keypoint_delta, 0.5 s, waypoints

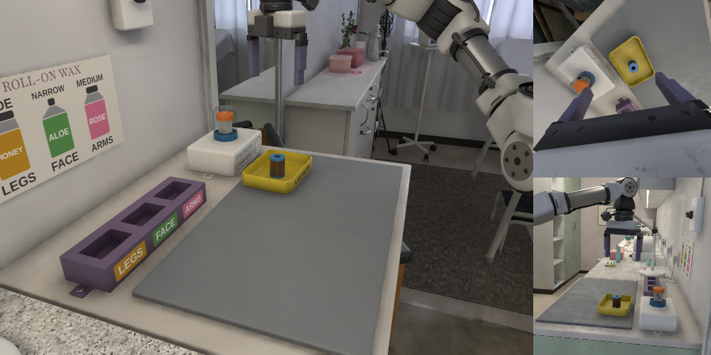R 18 164 823, 0 100 0, 73 0 -68, 110. Base. Camera 385, 0 43 90, 100 0 0

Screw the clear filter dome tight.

done
